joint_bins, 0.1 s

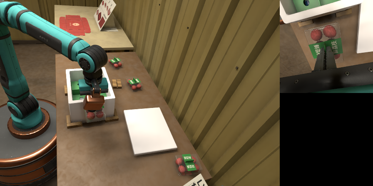R joints 41 -3 100 0 83 44, 489 -372 230, 1 0 -100, 100 9 1, 3. Base. Camera 466 -950 810, 28 71 -65, 96 -23 15

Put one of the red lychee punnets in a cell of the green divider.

124 122 130 128 132 132 0 128 128 128
